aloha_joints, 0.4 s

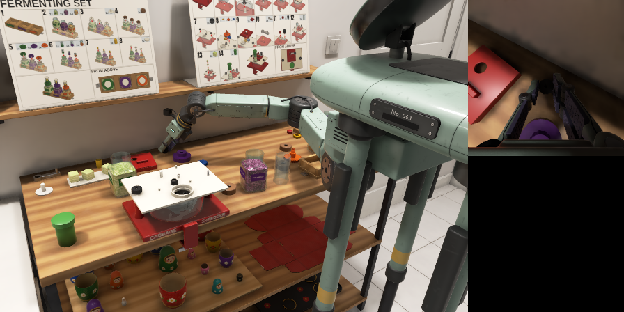R joints 27 95 -89 87 -106 59 35, 901 236 29, 52 30 -80, 51 -86 0, 25. Torso joints 619. Base. Camera -340 696 632, 76 -47 -44, -52 -86 3
[0.474, 1.654, -1.562, 1.516, -1.843, 1.029, 0.606, 0.21, 0.619, 0.000, 0.000, 0.000]

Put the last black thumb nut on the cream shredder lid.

[0.510, 1.703, -1.525, 1.617, -1.798, 1.073, 0.577, 0.00, 0.619, 0.000, 0.000, 0.000]
